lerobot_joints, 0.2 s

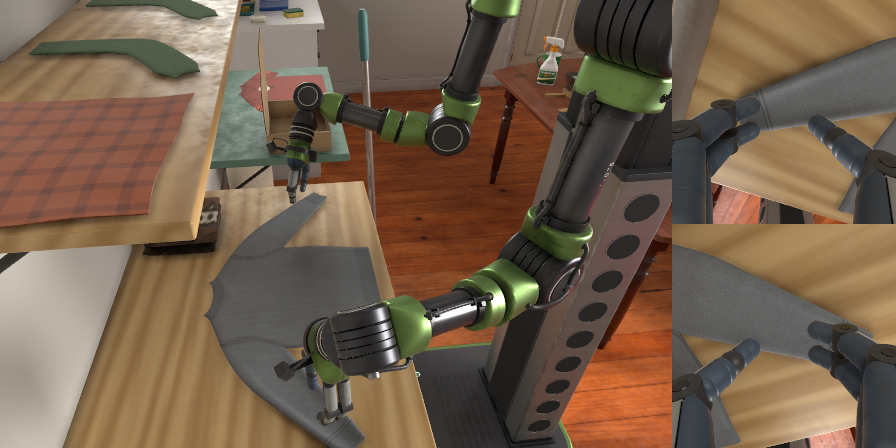R joints 20 2 100 43 -96 92, 501 -287 75, 12 0 -99, -30 -95 -4, 40, tips 0 -29 146, 12 28 146, -12 28 146. L joints 27 2 104 44 -100 92, 485 330 96, 13 0 -99, 35 -93 4, 40, tips 0 29 146, 12 -28 147, -12 -28 147. Torso joints 709. Base. Camera 503 767 784, -8 -78 -61, -99 11 -1
{"right_j1.pos": 19.9, "right_j2.pos": 2.1, "right_j3.pos": 100.3, "right_j4.pos": 42.8, "right_j5.pos": -95.8, "right_j6.pos": 92.2, "right_grip.pos": 32, "right_thumb_x.pos": 0.0, "right_thumb_y.pos": -29.1, "right_thumb_z.pos": 145.7, "right_index_x.pos": 11.5, "right_index_y.pos": 27.8, "right_index_z.pos": 146.4, "right_middle_x.pos": -11.5, "right_middle_y.pos": 27.8, "right_middle_z.pos": 146.4, "left_j1.pos": 26.6, "left_j2.pos": 2.1, "left_j3.pos": 103.8, "left_j4.pos": 43.9, "left_j5.pos": -100.3, "left_j6.pos": 92.2, "left_grip.pos": 32, "left_thumb_x.pos": 0.0, "left_thumb_y.pos": 29.2, "left_thumb_z.pos": 145.7, "left_index_x.pos": 11.5, "left_index_y.pos": -27.7, "left_index_z.pos": 146.7, "left_middle_x.pos": -11.5, "left_middle_y.pos": -27.7, "left_middle_z.pos": 146.7, "t1.pos": 709.0, "forward.pos": 0.0, "left.pos": 0.0, "turn_left.pos": 0.0}

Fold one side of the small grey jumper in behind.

{"right_j1.pos": 24.1, "right_j2.pos": 0.4, "right_j3.pos": 101.8, "right_j4.pos": 41.8, "right_j5.pos": -94.4, "right_j6.pos": 97.9, "right_grip.pos": 32, "right_thumb_x.pos": 0.0, "right_thumb_y.pos": -29.3, "right_thumb_z.pos": 145.8, "right_index_x.pos": 11.5, "right_index_y.pos": 28.2, "right_index_z.pos": 146.4, "right_middle_x.pos": -11.5, "right_middle_y.pos": 28.2, "right_middle_z.pos": 146.4, "left_j1.pos": 27.4, "left_j2.pos": 0.8, "left_j3.pos": 105.0, "left_j4.pos": 42.1, "left_j5.pos": -98.4, "left_j6.pos": 99.5, "left_grip.pos": 32, "left_thumb_x.pos": 0.0, "left_thumb_y.pos": 29.3, "left_thumb_z.pos": 146.1, "left_index_x.pos": 11.5, "left_index_y.pos": -27.6, "left_index_z.pos": 146.9, "left_middle_x.pos": -11.5, "left_middle_y.pos": -27.6, "left_middle_z.pos": 146.9, "t1.pos": 709.0, "forward.pos": 0.0, "left.pos": 0.0, "turn_left.pos": 0.0}
